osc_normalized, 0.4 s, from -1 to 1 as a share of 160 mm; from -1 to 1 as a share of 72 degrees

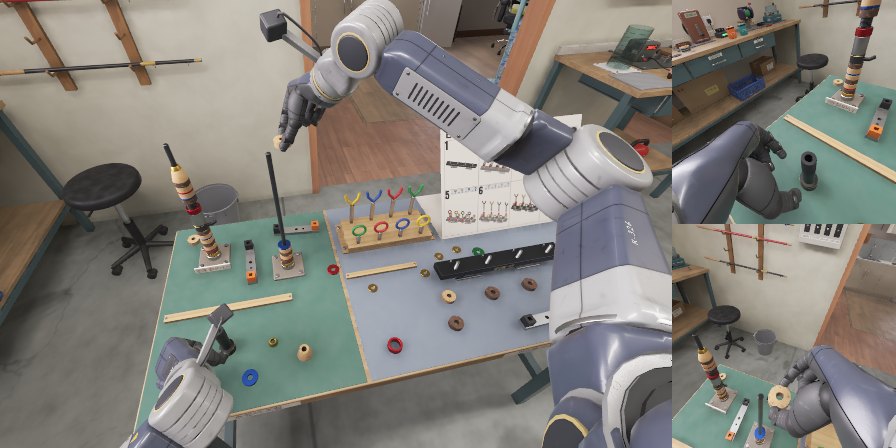R 618 -27 373, 0 47 -88, 100 0 0, 16, tips 15 25 125, 15 67 125, 7 45 63, -10 43 56, -22 42 50. L 395 168 74, 41 -24 -88, -50 -87 0, 27, tips 15 -18 124, 15 -76 125, 7 -43 74, -10 -40 66, -22 -39 59. Base. Head -12 45. Camera 113 -17 652, 69 -15 -71, -21 -98 0

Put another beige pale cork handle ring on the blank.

[0.001, 0.056, -0.001, 0.000, 0.000, 0.000, 0.98, 0.000, 0.000, 0.000, 0.000, 0.000, 0.000, 0.000, 0.000, 0.000, 0.000, 0.000, 0.000, 0.000, 0.000, 0.000, 0.000, 0.000, 0.000, 0.000, 0.000, 0.000, 0.43, 0.000, 0.000, 0.000, 0.000, 0.000, 0.000, 0.000, 0.000, 0.000, 0.000, 0.000, 0.000, 0.000, 0.000, 0.000, 0.000, 0.000, 0.000, 0.000, 0.000]
